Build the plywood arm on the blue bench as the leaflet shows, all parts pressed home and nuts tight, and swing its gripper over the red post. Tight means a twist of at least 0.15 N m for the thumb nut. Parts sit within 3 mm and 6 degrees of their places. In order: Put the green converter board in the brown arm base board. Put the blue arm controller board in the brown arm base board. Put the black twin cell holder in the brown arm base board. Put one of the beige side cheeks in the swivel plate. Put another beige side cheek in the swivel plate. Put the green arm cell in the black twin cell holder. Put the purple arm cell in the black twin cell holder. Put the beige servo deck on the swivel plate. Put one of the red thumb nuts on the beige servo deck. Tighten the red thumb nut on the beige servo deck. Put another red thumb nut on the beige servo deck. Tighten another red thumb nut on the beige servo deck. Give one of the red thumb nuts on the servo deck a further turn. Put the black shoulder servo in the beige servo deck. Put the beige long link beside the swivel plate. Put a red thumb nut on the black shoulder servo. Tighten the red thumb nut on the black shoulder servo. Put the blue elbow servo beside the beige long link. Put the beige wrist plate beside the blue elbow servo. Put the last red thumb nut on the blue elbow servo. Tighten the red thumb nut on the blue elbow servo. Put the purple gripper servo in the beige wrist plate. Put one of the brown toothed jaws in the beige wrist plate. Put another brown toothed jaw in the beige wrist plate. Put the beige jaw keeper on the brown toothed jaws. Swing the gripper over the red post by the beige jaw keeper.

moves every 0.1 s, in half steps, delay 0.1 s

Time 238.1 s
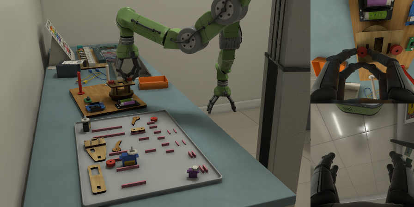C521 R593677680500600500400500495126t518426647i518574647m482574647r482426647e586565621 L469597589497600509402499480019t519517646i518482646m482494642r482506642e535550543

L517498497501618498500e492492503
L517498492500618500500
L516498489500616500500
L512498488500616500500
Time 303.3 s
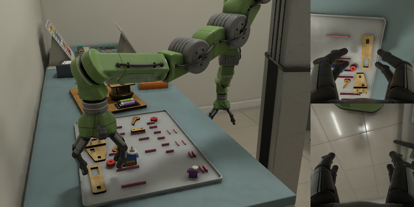C521 R593698680500600500400500495126t518426647i518574647m482574647r482426647e586585622 L461608429499600500404500472070t518543645i518458645m482457645r482542645e523549475

L502522496498500499500
L502532496
L501534498
R502500501 L503530499
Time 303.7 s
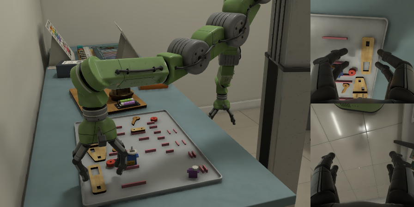C521 R593698680500600500400500495126t518426647i518574647m482574647r482426647e586585622 L461614428500600500404500472070t518543645i518458645m482457645r482542645e523550475

L502520501
L504514502
L504508502
L502502501
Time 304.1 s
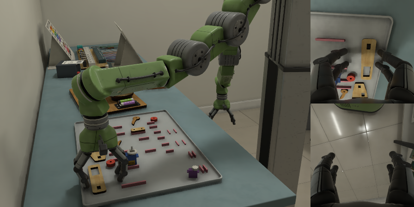C521 R593698680500600500400500495126t518426647i518574647m482574647r482426647e586585622 L461618428500600500404500472070t518543645i518458645m482457645r482542645e523551475

hold
L505498502
L511498505
L514500504
L514500504
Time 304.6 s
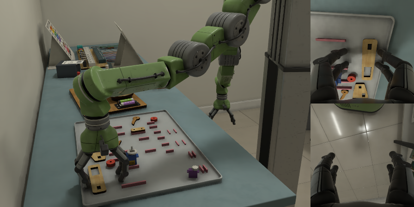C521 R593698680500600500400500495126t518426647i518574647m482574647r482426647e586585622 L462618428500600500404500472070t518543645i518457645m482457645r482542645e524552475

L514498504
L514498504
L511500505i500499500
L509500504
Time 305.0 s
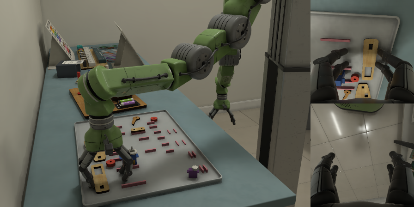C521 R593698680500600500400500495126t518426647i518574647m482574647r482426647e586585622 L465618429500600500404500472069t518543645i518458645m482458645r482543645e526554476

L507500503
hold
Lm500499500
Li500498500
L502498501t500497496i500501496m500502496r500497496
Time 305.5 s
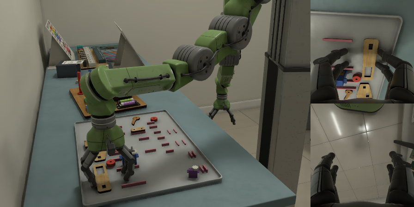C521 R593698680500600500400500495126t518426647i518574647m482574647r482426647e586585622 L465618429500600500404500472069t518543645i518458645m482458645r482543645e527555477

L500494500t500493492i500507489m500508489r500492489
L496490500t500489487i500512486m500512486r500488486
L492486499t500489489i500511489m500511489r500489489
L492488499t500492493i500504495m500503495r500497495
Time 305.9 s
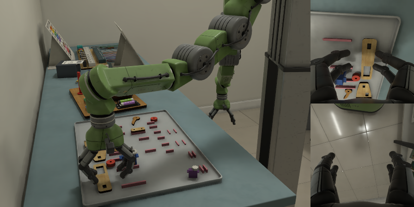C521 R593698680500600500400500495126t518426647i518574647m482574647r482426647e586585622 L465617429500600500404500472050t518534635i518467634m482468634r482532634e526555477

L494488499i500503498m500503498r500498498
L494488499t500499502i500503499m500503499r500497499
L492486499t500504507i500508498m500508498r500492498
L494488499t500505503i500501500m500501500r500499500
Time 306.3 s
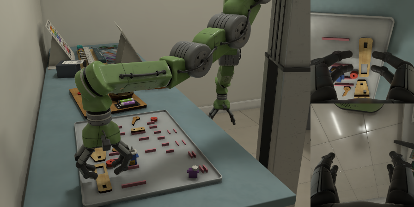C521 R593698680500600500400500495126t518426647i518574647m482574647r482426647e586585622 L463615429500600500404500472040t518529632i518472630m482472630r482528630e525552476

L496490500t500502498i500501500m500501500r500499500
L496490500t500496493i500503499m500503499r500497499
Lt500496496i500498501m500498501r500502501
Lt500499499i500501500m500501500r500499500
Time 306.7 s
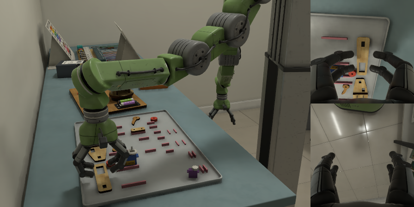C521 R593698680500600500400500495126t518426647i518574647m482574647r482426647e586585622 L461613428500600500404500472038t518529631i518476630m482476629r482525629e523551475

Lt500499500i500497501m500497501r500503501
Lt500499500
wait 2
L501510503500502500500t500502500i500497500m500497500r500503500
L501520503
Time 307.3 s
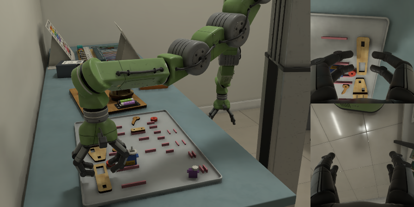C521 R593698680500600500400500495126t518426647i518574647m482574647r482426647e586585622 L461614428500600500404500472039t518528630i518473630m482473630r482527630e523550475

L501524503502502501500r500502500
L502522501
L502518501500500500500
L502514501
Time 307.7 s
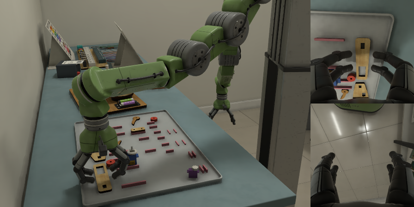C521 R593698680500600500400500495126t518426647i518574647m482574647r482426647e586585622 L461619429500600501404500473043t518530630i518470630m482471630r482529630e523551475

L502512501
L504510502
L501508503
L501508503
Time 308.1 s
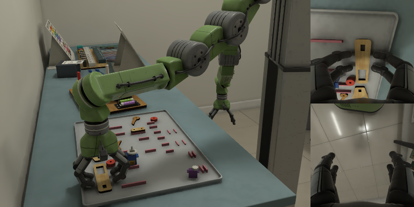C521 R593698680500600500400500495126t518426647i518574647m482574647r482426647e586585622 L461622429500600500404500473043t518530630i518470630m482470630r482529630e522551475

hold
hold
Lt500496501i500503500m500503500r500497500
Lt500490500i500508500m500508500r500492500
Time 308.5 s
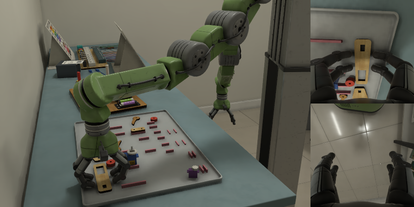C521 R593698680500600500400500495126t518426647i518574647m482574647r482426647e586585622 L461622429499600500404499473043t518529630i518470630m482470630r482529630e523551475

L504504502t500488500i500512500m500512500r500488500
Lt500500499i500501500m500501500r500499500
Lt500500499i500504498m500503498r500497498
Lt500497497i500508495m500507495r500494495
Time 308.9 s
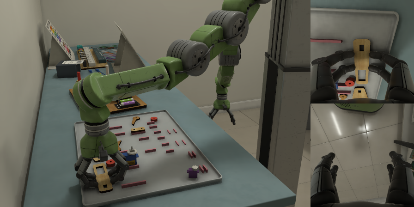C521 R593698680500600500400500495126t518426647i518574647m482574647r482426647e586585622 L461622429500600500404500473031t518523630i518476631m482476631r482523631e522551475

Lt500495498i500510496m500509496r500491496
Lt500494498i500511497m500510497r500490497
hold
Li500509497
Li500510497
Lt500494497r500490496
L502496501
L502492501
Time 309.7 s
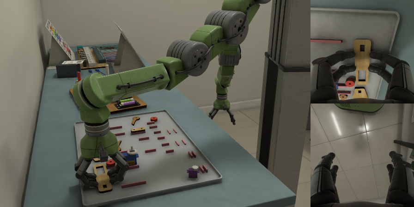C521 R593698680500600500400500495126t518426647i518574647m482574647r482426647e586585622 L461622429500600500404500473028t518522630i518478630m482478629r482522629e522551475

L502484501
L504476502
L502454501
L502434501
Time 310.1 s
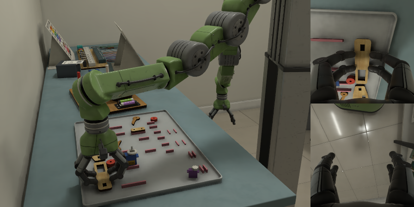C521 R593698680500600500400500495126t518426647i518574647m482574647r482426647e586585622 L461620429500600500404500473028t518522630i518478630m482478630r482521629e523551475

L501424503
L501428503
L502452501
L502480501
